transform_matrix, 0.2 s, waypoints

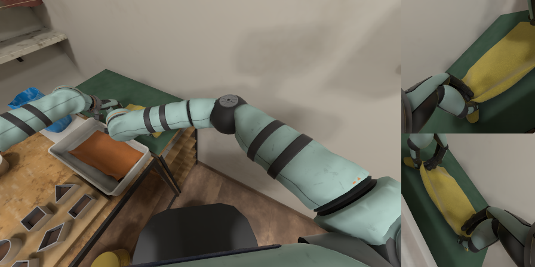R 489 158 21, 0 0 -100, 95 -31 0, 12, tips 13 26 103, 19 50 106, 3 52 106. L 595 315 20, 0 0 -100, -90 44 0, 12, tips 13 -26 104, 17 -53 105, 4 -50 106. Base. Camera 147 -6 497, 55 -7 -83, -11 -99 2
right matrix: 0.313 0.950 -0.001 0.489 0.950 -0.313 -0.001 0.158 -0.002 0.000 -1.000 0.021; gripper: 0.012; thumb: 0.013 0.026 0.103; index: 0.019 0.050 0.106; middle: 0.003 0.052 0.106
left matrix: -0.440 -0.898 0.002 0.595 -0.898 0.440 0.003 0.315 -0.003 -0.001 -1.000 0.020; gripper: 0.012; thumb: 0.013 -0.026 0.104; index: 0.017 -0.053 0.105; middle: 0.004 -0.050 0.106
base: 0.000 0.000 0.000

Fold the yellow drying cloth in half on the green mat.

right matrix: 0.313 0.950 -0.001 0.488 0.950 -0.313 -0.001 0.158 -0.002 -0.001 -1.000 0.022; gripper: 0.041; thumb: 0.012 0.012 0.104; index: 0.018 0.067 0.106; middle: 0.003 0.066 0.105
left matrix: -0.440 -0.898 0.000 0.595 -0.898 0.440 0.003 0.315 -0.003 0.001 -1.000 0.021; gripper: 0.041; thumb: 0.012 -0.011 0.104; index: 0.018 -0.066 0.105; middle: 0.004 -0.064 0.105
